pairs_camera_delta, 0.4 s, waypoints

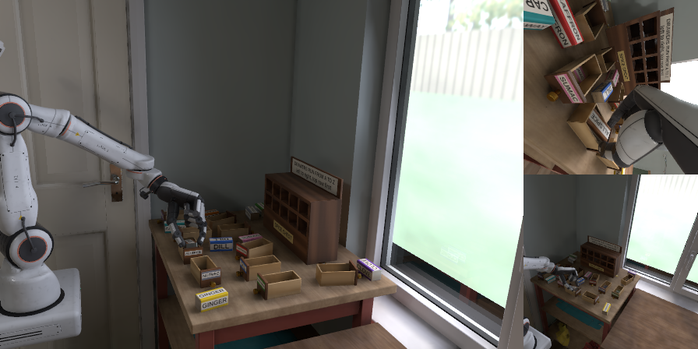R -222 206 1341, 21 90 -39, 93 -6 36, 20, tips 21 37 177, 21 94 178, 9 64 89, -15 60 80, -32 60 72. Base. Camera 600, 3 -97 -25

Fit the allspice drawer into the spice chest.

position x=+1 y=+1 z=-5 rotation rx=+14.2 ry=-0.9 rz=+5.6 grip=+17 thumb thumb_x=+1 thumb_y=-12 thumb_z=+0 index index_x=+0 index_y=+13 index_z=+0 middle middle_x=+0 middle_y=-2 middle_z=+12 ring ring_x=+0 ring_y=-3 ring_z=+9 little little_x=+1 little_y=-3 little_z=+6
